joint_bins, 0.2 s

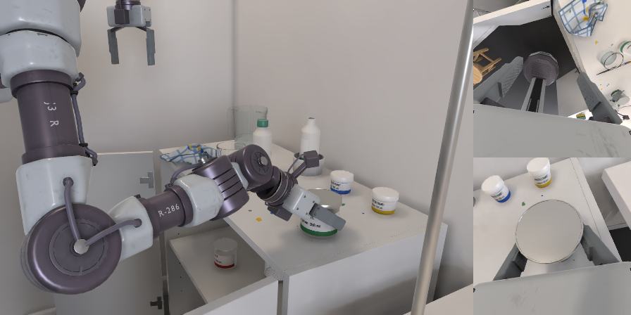R joints -27 17 39 115 -10 -48 39, 342 -596 832, 59 -58 -57, -70 -72 0, 75. L joints 119 -8 -111 60 -84 37 154, 556 -32 1112, 0 0 -100, 0 -100 0, 104. Torso joints 744. Camera -360 -640 1176, 90 30 -31, 32 -95 0

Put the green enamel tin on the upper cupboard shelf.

122 129 131 139 117 125 138 161 128 129 129 129 128 128 129 255 128
